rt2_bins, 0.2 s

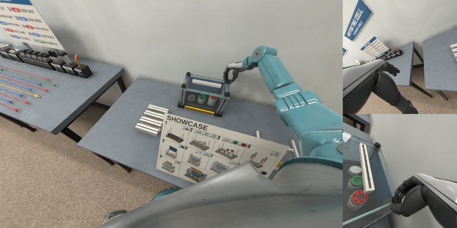R 574 -562 961, 0 0 -100, 100 -2 0, 23, tips 16 28 124, 24 66 126, 6 66 126. L 424 377 1212, 0 0 -100, -100 0 0, 96, tips 15 12 123, 21 -106 124, 4 -106 125. Base. Head -20 52. Camera 128 -25 1390, 58 -21 -79, -34 -94 0

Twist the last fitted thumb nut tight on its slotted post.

0 128 128 128 128 128 118 205 128 129 127 128 124 127 128 126 127 128 128 128 128 128 128 0 128 128 128 128 128 128 128 128 128 128 128 128 128 128
